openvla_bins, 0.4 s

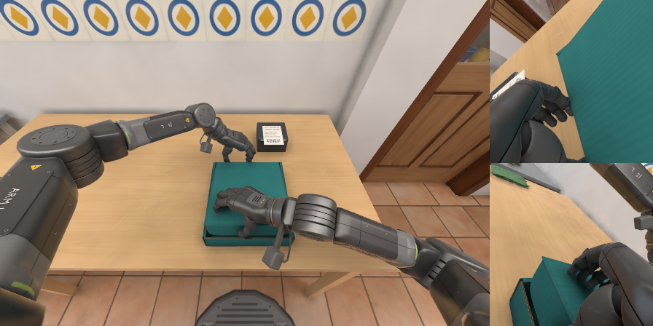R -38 143 488, -40 56 73, -73 -68 12, 70, tips 19 3 124, 21 87 125, 4 88 125, -13 82 121, -28 84 110. L -25 -7 694, -1 62 78, -100 7 -6, 55, tips 15 -12 124, 21 -81 125, 4 -82 125, -13 -82 122, -27 -84 110. Base. Head 0 46. Camera 574, 0 -66 -75

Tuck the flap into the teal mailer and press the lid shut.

128 133 132 134 128 129 180 128 128 128 128 128 128 128 128 128 128 128 128 128 128 128 128 128 128 128 128 128 144 129 128 128 128 128 129 128 128 128 128 128 128 128 128 128 128 128 128 128 128
